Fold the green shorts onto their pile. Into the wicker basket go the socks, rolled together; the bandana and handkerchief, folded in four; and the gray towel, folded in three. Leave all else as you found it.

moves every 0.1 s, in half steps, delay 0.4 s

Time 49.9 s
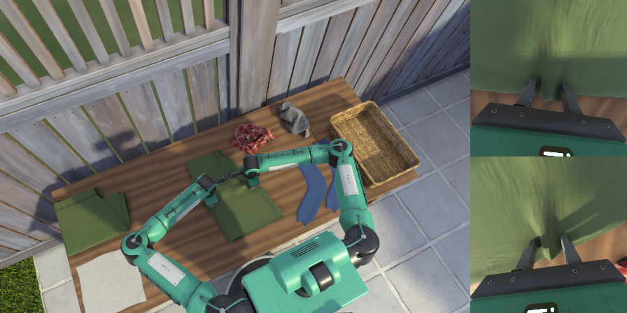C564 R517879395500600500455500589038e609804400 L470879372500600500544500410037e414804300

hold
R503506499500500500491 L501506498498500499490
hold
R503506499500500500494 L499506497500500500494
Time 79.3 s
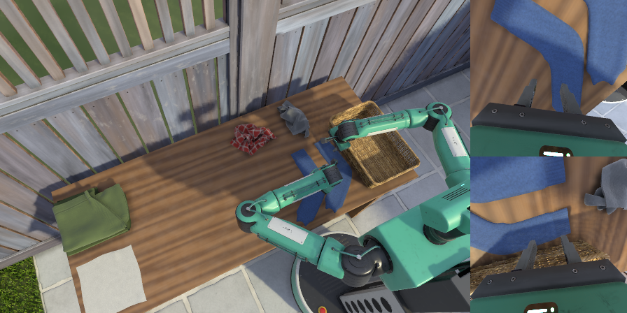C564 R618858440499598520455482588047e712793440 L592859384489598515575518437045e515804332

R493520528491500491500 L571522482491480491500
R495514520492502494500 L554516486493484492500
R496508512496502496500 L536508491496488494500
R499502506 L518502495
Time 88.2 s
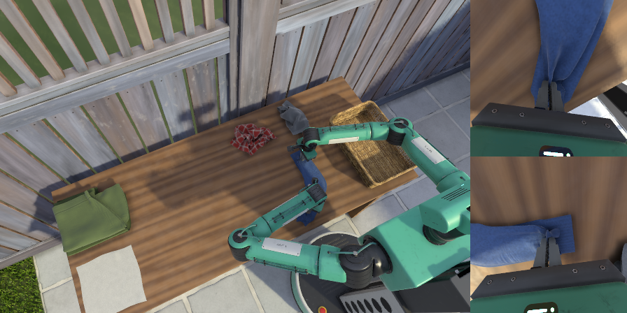C564 R585878430501600500455501589003e678808430 L584878362500600500592500461003e510815307

hold
L504498500
hold
hold
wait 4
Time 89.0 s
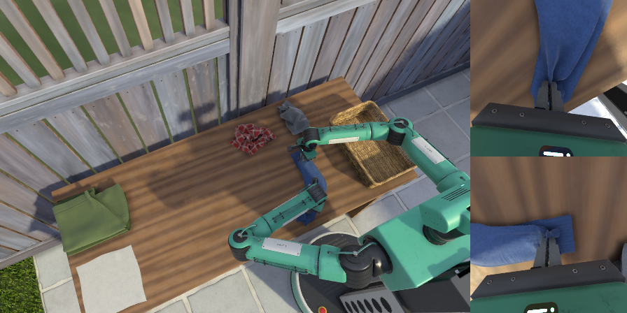C564 R585878430501600500455501589003e678808430 L585878362500600500592500461003e510816308

R503500499 L503500499
hold
R503500499
L503500499
R503500499
R503500499499500502510 L503500499500500500506
R501500503499500502507
R499500506500500500507 L501500498500500500515
R496498507
R496498507500500500520 L503498499500500500510
R498500508
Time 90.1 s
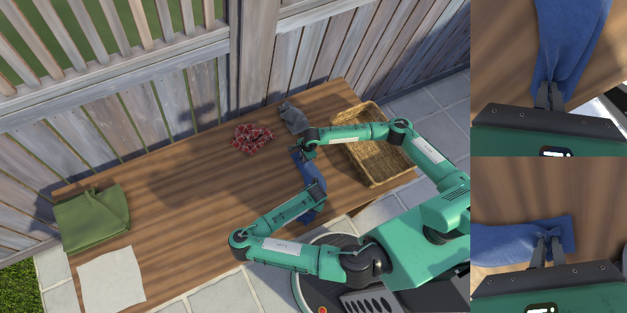C564 R585878430500600499455501589010e678808430 L585878362500600500592500461009e510816308

R498500508500500500510 L503498499499500502510
R497498510
R496498507502500501510 L502500501500500500510
R498500508
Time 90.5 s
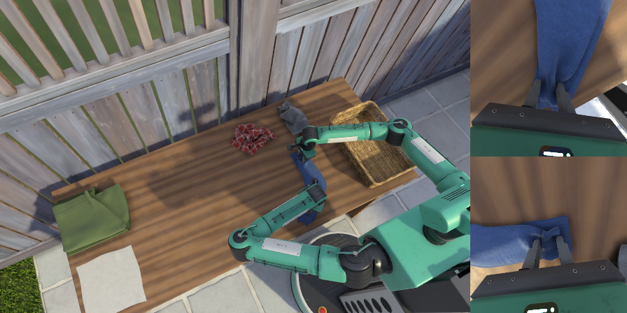C564 R584878432501600499455501589030e677808430 L585878362500600500592500461030e510816308

R498500508 L503500499
hold
R502500501 L501500498
hold
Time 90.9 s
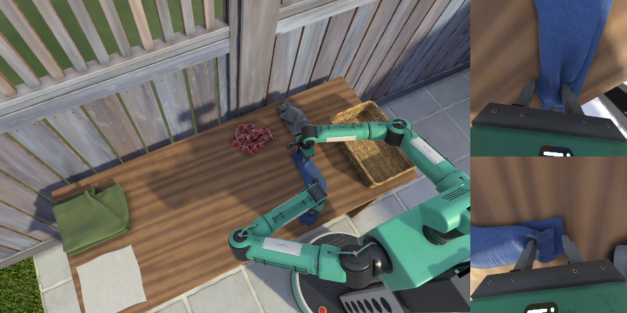C564 R583878434501600500455500589050e676808429 L585878362500600500592500461050e510816308

hold
hold
L501492498
L499484497
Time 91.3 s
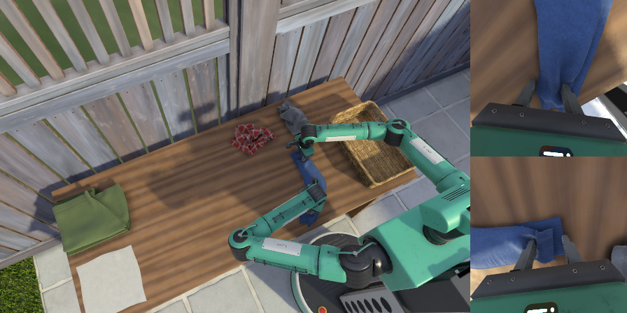C564 R583879434501600500455500589050e675808429 L584879362500600500592500461050e510816308

L495470493
L491460491
L483452489501502498500
L476448486503504495500
L464446482507506490500
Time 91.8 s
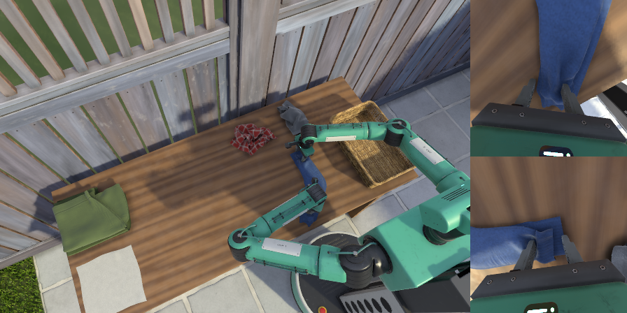C564 R583879435501600500455500589050e675808429 L584875362500600500592500461050e509814307

L453446481509506487500
L445446480511508483500
L444446479512508481500
L444446479512508481500
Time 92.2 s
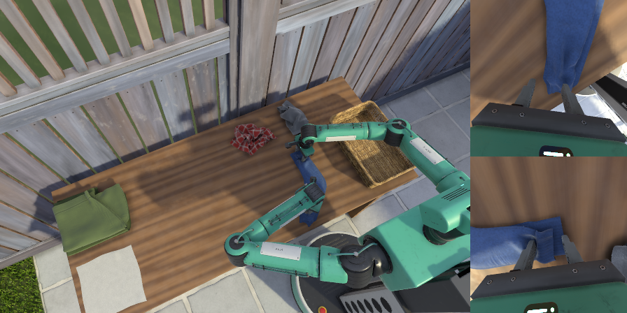C564 R583879435501600500455501589050e675808429 L578865359504600503591497458050e505807298

L445446480512508481500
L443444481512510481500
L443446481511510483500
L447448481509508482500
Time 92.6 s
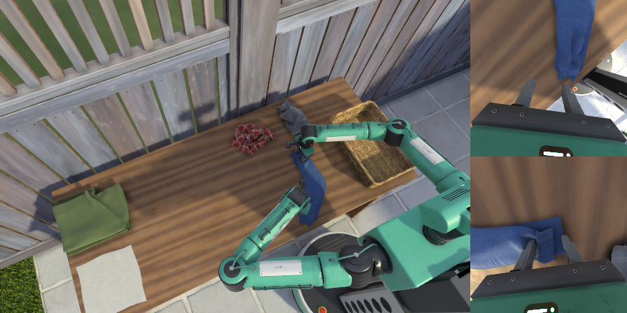C564 R583879434501600500455500589050e675808429 L566854355517598510587489453050e502795274

L453452481508508484500
L466464488508506488500
L478476491506504492500
L491488496
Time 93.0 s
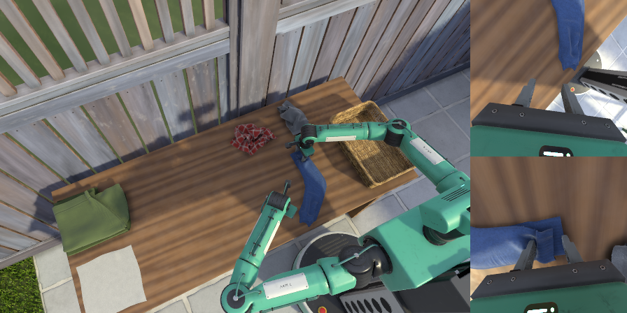C564 R583879434501600500455500589050e675808429 L553842350531594516582482446050e506785254

hold
L503498499
hold
hold
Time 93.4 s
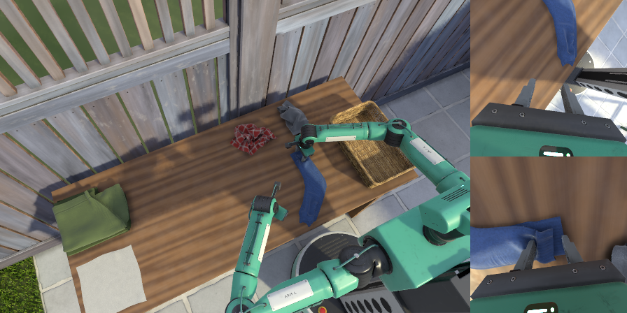C564 R583879434501600500455500589050e675808429 L547837349538591519579479443050e508782247

R503502499
hold
R502504501
hold
R503504499
R503506499500500500491
R504504497
R504504496499500502492
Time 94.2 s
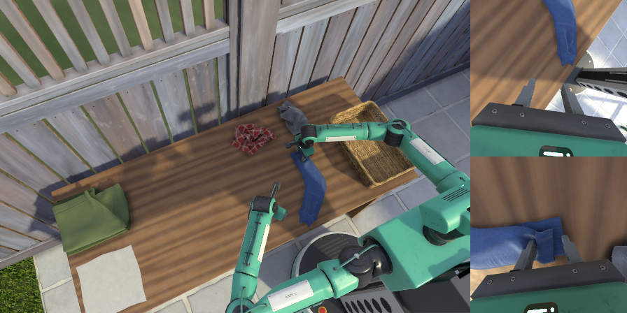C564 R583879435501600500455501589051e675809429 L548837348538591519579479443050e508782247

R505504494
R505504494502500501490
R506506492
R506506492500500500493
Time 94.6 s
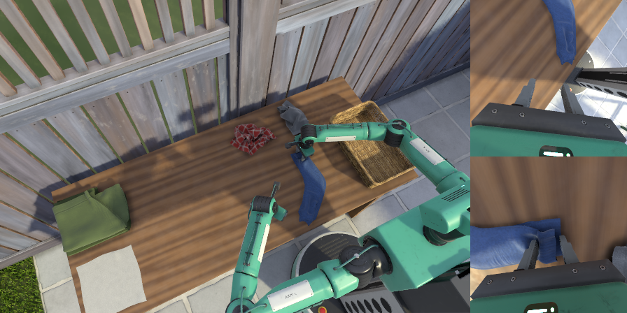C564 R583879434501600499455501589034e675809429 L547837349538591519579479443050e508782247

R506504492
R505506494500500500493
R506506492
R506504492500500500495
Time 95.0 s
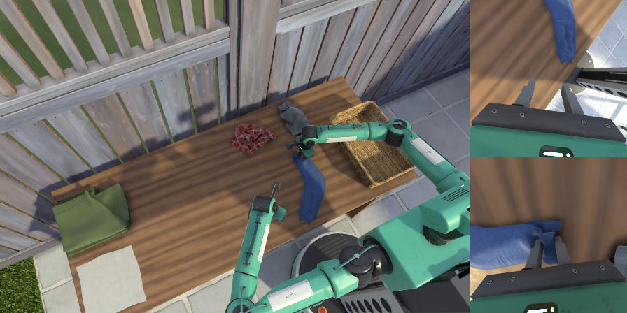C564 R583879433500600499455501589017e676809429 L548837348538591519579479443050e508782247

R507506490500500500495
R506506492
hold
hold
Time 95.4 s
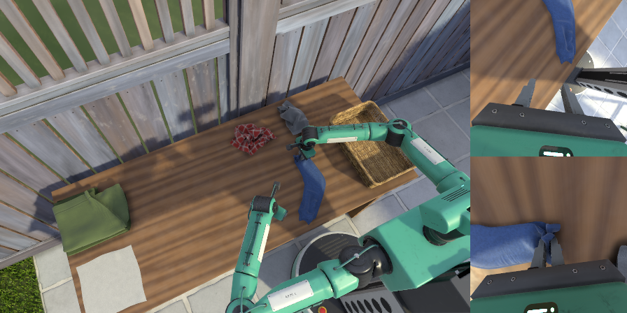C564 R584879432500600499455501589006e677809429 L548837349538591519579479443050e508782247

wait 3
R504498496
R505488494
R505472494
R507454495
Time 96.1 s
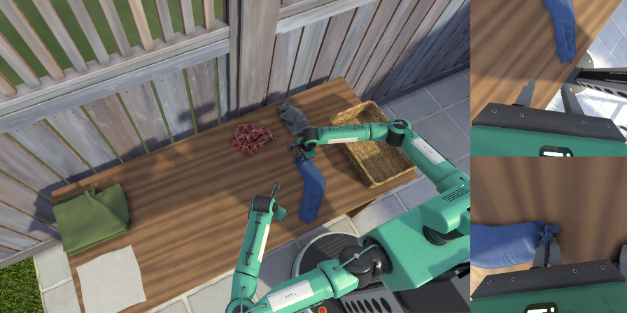C564 R584879431500600500455500589006e677809430 L548837349538591519579479443050e508782247

R508440493
R509434491
R509432491500502500500
R512432490e508464511
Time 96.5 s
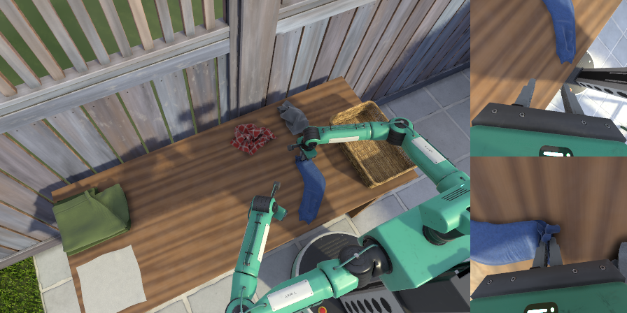C564 R585874430500600499455501589006e678807431 L547837349538591519579479443050e508782247

R514432489501500503500
R517432488
R522434487498498504500
R525434486496498504500
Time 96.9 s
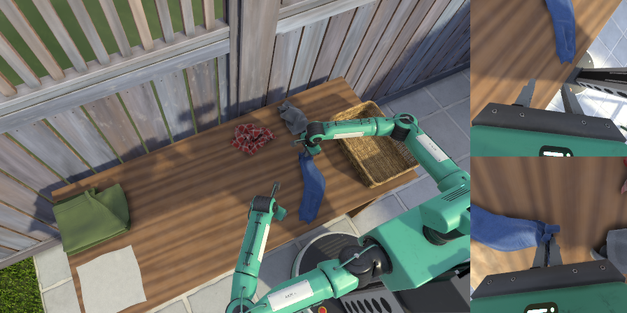C564 R587860428500600500455500590006e681800433 L547837349538591519579479443050e508782247

R527438486
R527438486498500504500
R527436486497500505500
R528436485497498505500e529468510
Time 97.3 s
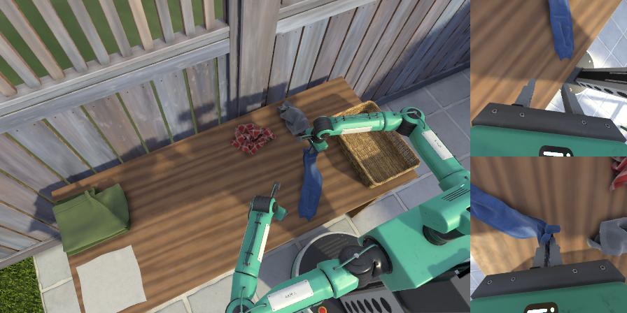C564 R591846426497600499455500589006e686795436 L547837349538591519579479443050e508782247

R528438485498498504500e525470508
R528436485498498504500e521474506
R527436486498498504500e520476505
R527436486497498505500
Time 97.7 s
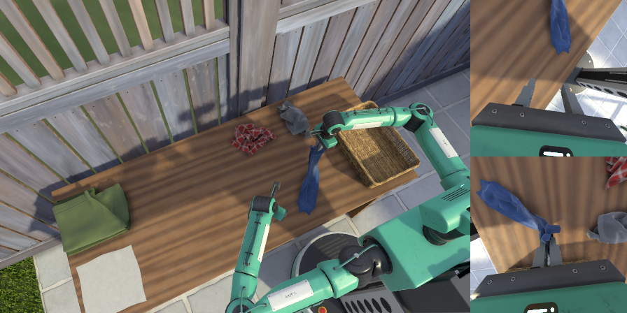C564 R596833423494600497454500589006e692789438 L547837349538591519579479443050e508782247

R528438485
R528436485497500505500
R529436487497498505500
R530436493497498505500
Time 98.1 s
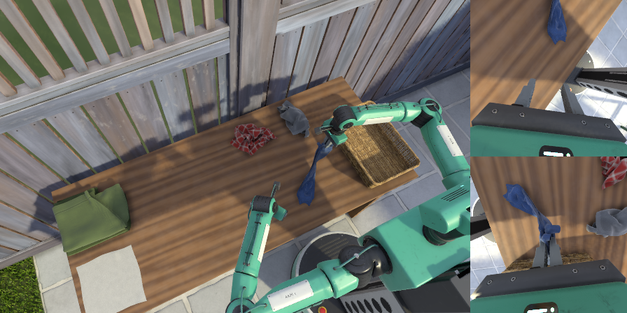C564 R601820420491599496453499588006e697783439 L547837349538591519579479443050e508782247

R531440495497498505500
R534440499497498505500
R536440504497498505500
R535440506497498505500e533474501
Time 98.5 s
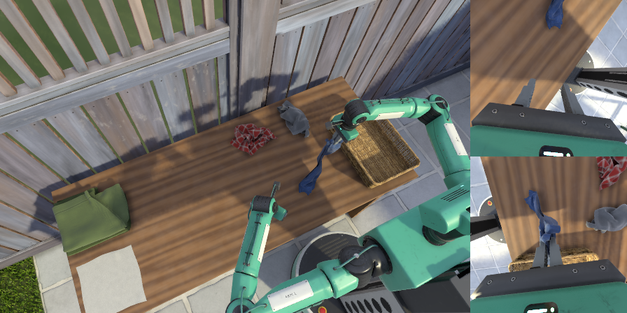C564 R606807418487599494452499588006e702778440 L548837349538591519579479443050e508782247

R536440504497496505500
R538440505497496505500
R538442505497496505500
R535442506497498505500e538468496
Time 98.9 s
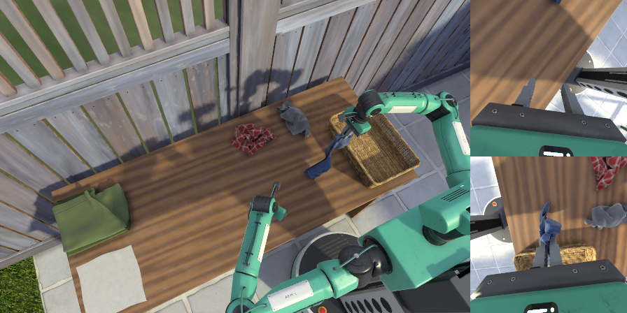C564 R613794418483598492451499587006e708774440 L548837349538591519579479443050e508782247

R531448504497498505500e537458494
R530454503499498506500e532466494
R521468502e520484496
R514480503
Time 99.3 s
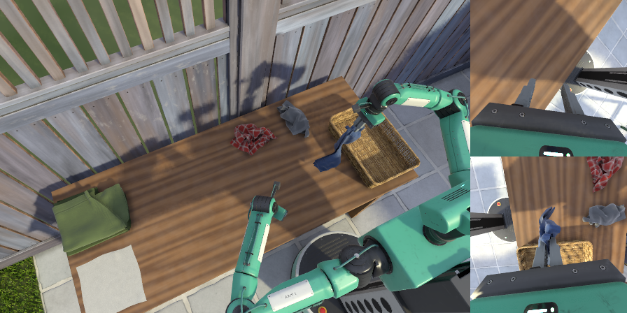C564 R620782420480597489449499586006e715768440 L548837349538591519579479443050e508782247

R506490501
hold
hold
R504498497499500502500
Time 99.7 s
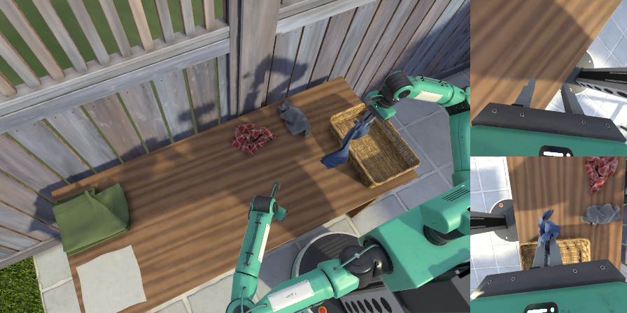C564 R624775420477597489448498586006e720763439 L548837349538591519579479443050e508782247

hold
hold
hold
hold
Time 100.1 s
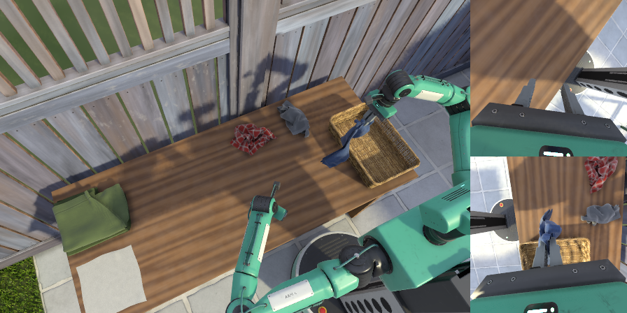C564 R624774420477597488448498586006e720763439 L547837349538591519579479443050e508782247

hold
hold
hold
hold
